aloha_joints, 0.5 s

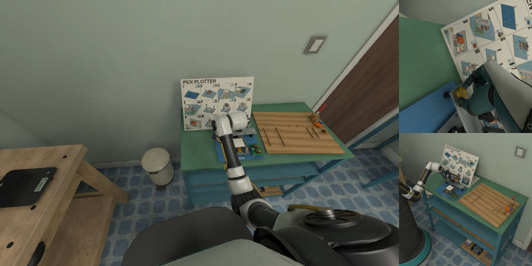R joints 19 5 102 6 -79 -24, 540 -265 75, 11 -23 -97, 93 36 3, 8, tips 14 31 124, 17 62 125, 7 45 62, -10 43 55, -22 42 50. Torso joints 358. Base. Head -15 48. Camera 82 -24 655, 62 -17 -76, -26 -97 1
[0.332, 0.087, 1.788, 0.112, -1.375, -0.424, 0.08, 0.014, 0.031, 0.124, 0.017, 0.062, 0.125, 0.007, 0.045, 0.062, -0.010, 0.043, 0.055, -0.022, 0.042, 0.050, 0.358, 0.000, 0.000, 0.000, -0.260, 0.837]

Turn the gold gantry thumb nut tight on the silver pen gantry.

[0.335, 0.034, 1.768, -0.029, -1.361, -0.307, 0.00, 0.023, 0.061, 0.111, 0.021, 0.033, 0.112, 0.007, 0.045, 0.063, -0.010, 0.042, 0.056, -0.021, 0.041, 0.051, 0.358, 0.000, 0.000, 0.000, -0.260, 0.837]
